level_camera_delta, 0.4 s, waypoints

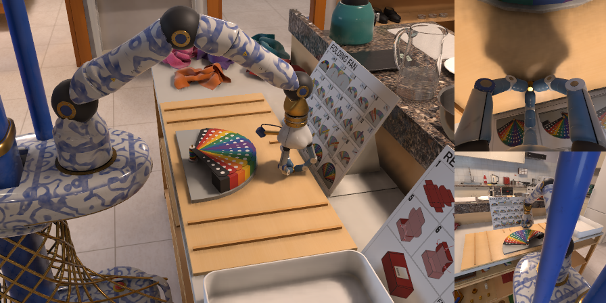R 166 759 1132, 0 100 0, 62 0 78, 10, tips 0 -13 132, 12 7 132, -10 6 132. Base. Camera 1573, -1 52 85, 100 2 0

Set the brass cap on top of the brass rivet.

R465445506500501500490t500502499i496497498m503499498 B500500500
